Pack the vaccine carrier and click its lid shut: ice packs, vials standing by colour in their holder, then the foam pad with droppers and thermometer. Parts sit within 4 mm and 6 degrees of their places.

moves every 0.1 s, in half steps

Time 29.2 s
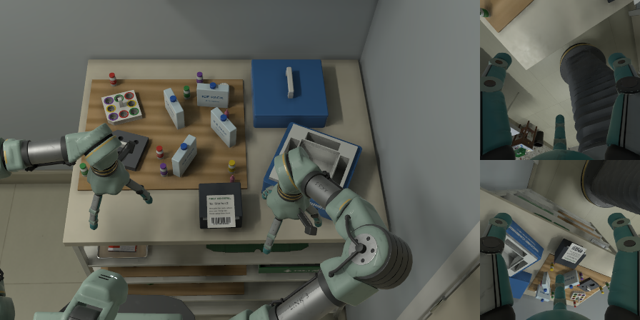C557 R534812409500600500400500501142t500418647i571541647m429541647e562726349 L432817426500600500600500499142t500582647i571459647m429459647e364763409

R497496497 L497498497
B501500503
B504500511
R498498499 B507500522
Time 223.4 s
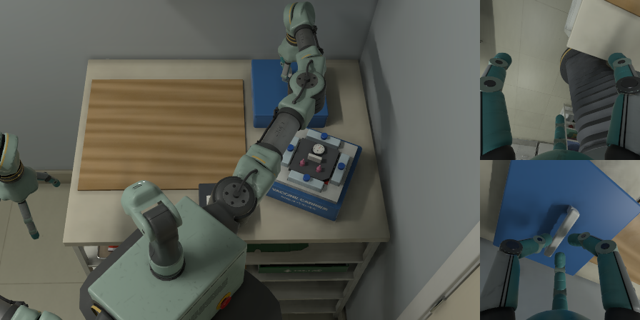C557 R550849556500600500400500497028t500478646i519511646m481511647e550786485 L381817422500600500565500576142t500582647i571459647m429459647e351763358

hold
hold
R498496493
hold
R498494493
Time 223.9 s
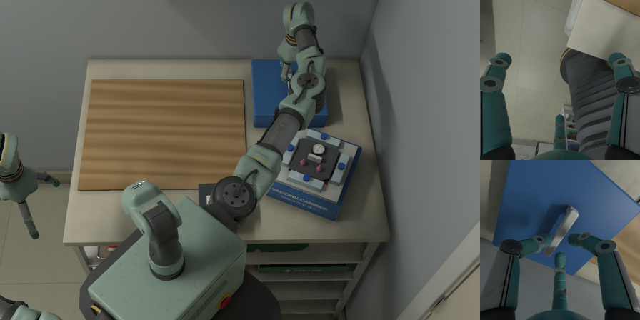C557 R550849556500600500400500497028t500478646i519511646m481511647e551786485 L381817422500600500565500576142t500582647i571459647m429459647e351763358

hold
hold
hold
R502500494500502500500t500495500i504502500m496502500
R504504495t500490500i509505500m491505500
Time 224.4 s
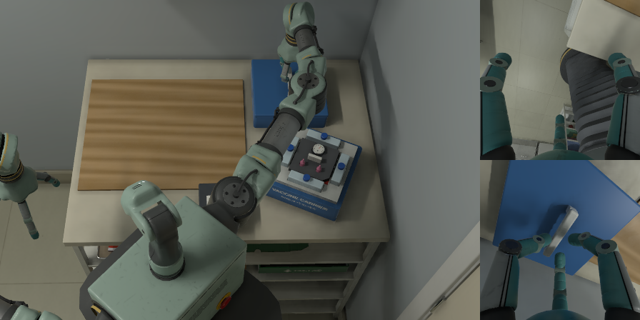C557 R550849556500600500400500498032t500475646i520512646m479512647e551786485 L381817422500600500565500576142t500582647i571459647m429459647e351763358

R504508495
R502512494
R499520496
R499526496
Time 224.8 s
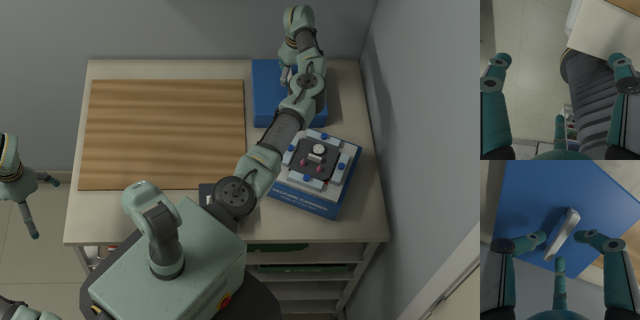C557 R550852556500600500400500498048t500468646i527516646m472516647e551787485 L381817422500600500565500576142t500582647i571459647m429459647e351763358

R499524496
R499520496
hold
hold
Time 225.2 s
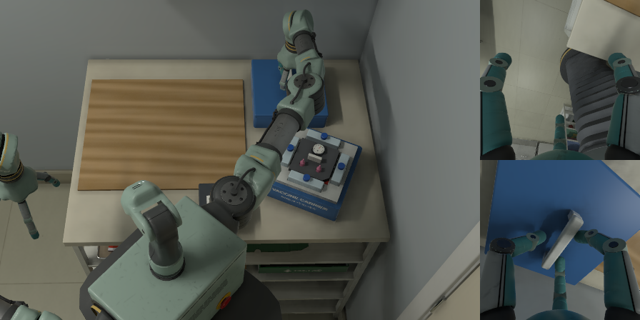C557 R550856556500600500400500498048t500468646i528516646m472516647e550788485 L381817422500600500565500576142t500582647i571459647m429459647e351763358

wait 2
Rt500508503i492495500m509495500
hold
Rt500508503i492495500m508495500
Rt500513499i494496500m506496499
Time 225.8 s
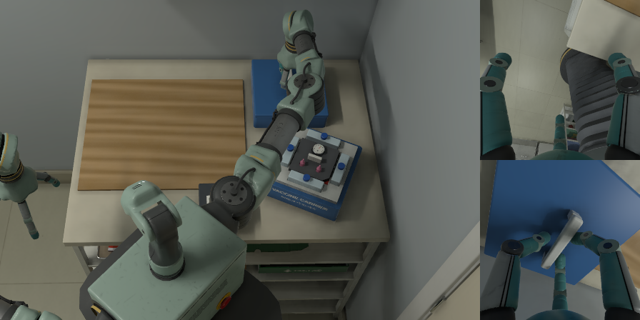C557 R550856556500600500400500498033t500475649i521512647m479512647e550788485 L381817422500600500565500576142t500582647i571459647m429459647e351763358

Rt500515498i492495500m508495499
Rt500514497i491495499m508495498
Rt500516495i492495498m508494498
Rt500520493i494494497m506494497
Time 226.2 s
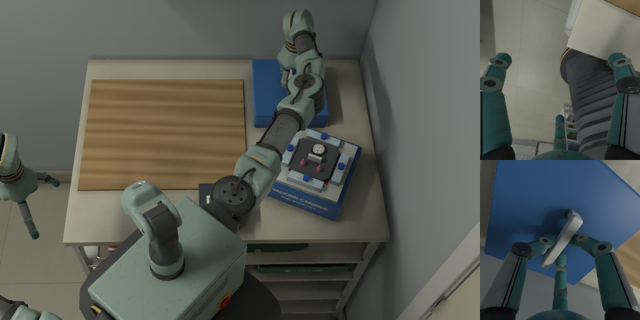C557 R551856556500600500400500498022t500484650i516512648m483512647e550788485 L381817422500600500565500576142t500582647i571459647m429459647e351763358

Rt500522490i497493496m505493496
Rt500524487i501493497m502491496
Rt500526485i504490497m499489496
R499496496t500526484i504488497m499487496
